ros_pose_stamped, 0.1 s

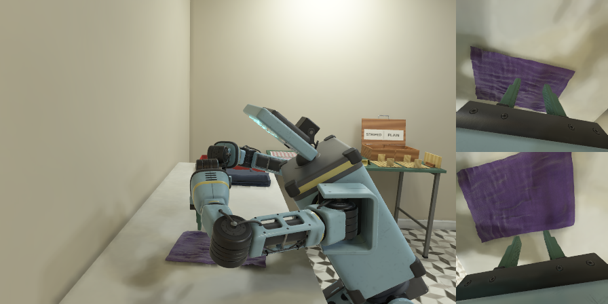R 469 -96 138, -1 15 -99, 100 0 -1, 46. L 471 115 139, 0 -15 -99, 100 1 0, 46. Base. Camera 315 1151 597, 9 -98 -19, -100 -10 3
right_pose: {position: {x: 0.4690, y: -0.0956, z: 0.1380}, orientation: {x: -0.705, y: -0.705, z: -0.049, w: 0.057}}
right_gripper: {position: 0.0458}
left_pose: {position: {x: 0.4711, y: 0.1146, z: 0.1394}, orientation: {x: 0.702, y: 0.708, z: -0.054, w: 0.051}}
left_gripper: {position: 0.0455}
base: {forward: 0.0000, left: 0.0000, turn_left: 0.000}

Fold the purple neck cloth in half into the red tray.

right_pose: {position: {x: 0.4632, y: -0.0965, z: 0.1300}, orientation: {x: -0.706, y: -0.704, z: -0.048, w: 0.058}}
left_pose: {position: {x: 0.4665, y: 0.1111, z: 0.1314}, orientation: {x: 0.702, y: 0.708, z: -0.054, w: 0.051}}
base: {forward: 0.0000, left: -0.0002, turn_left: 0.000}
